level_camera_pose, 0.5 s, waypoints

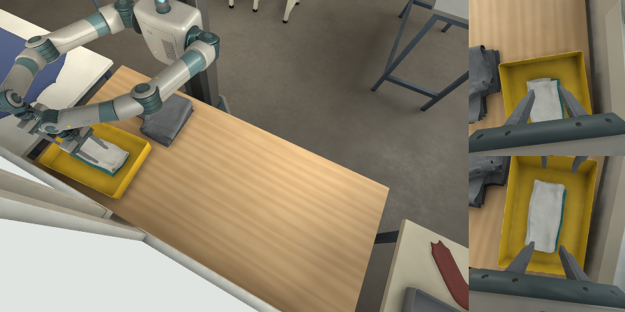R -796 1020 521, 18 98 -7, -41 1 -91, 65. L -600 1019 431, 18 98 -7, -41 1 -91, 64. Base. Camera 1986, 1 92 38, 100 -1 0
R301755380518598493459501409065 L350755358518598493459501409064 B500500500

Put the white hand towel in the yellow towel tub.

R302750382519598494459502409065 L351750360518598493459501409064
